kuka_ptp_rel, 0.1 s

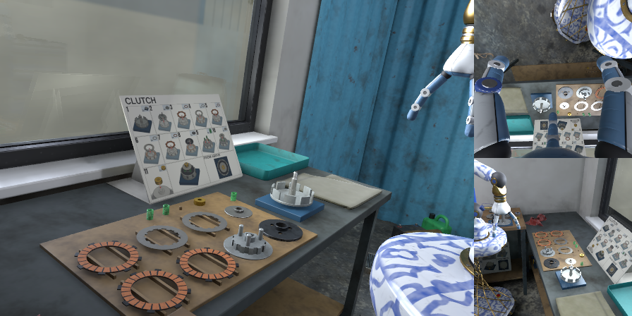R joints -49 -20 -59 122 -18 70 -92, 333 -118 342, 0 0 -100, 0 100 0, 142, tips 0 -82 147, 71 41 147, -71 41 147. Torso joints 528. Base. Camera -239 559 426, 90 -36 -27, -33 -93 13

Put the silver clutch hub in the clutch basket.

; hold
